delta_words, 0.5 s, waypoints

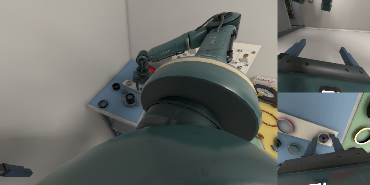R 22 430 437, 0 100 0, 100 -1 -2, 46. L -350 345 -39, -1 100 -1, -53 -1 -85, 110. Base. Head -58 47. Camera 1304, 0 73 68, 100 0 0

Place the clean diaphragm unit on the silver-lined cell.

R down 1 close 46 L right 0
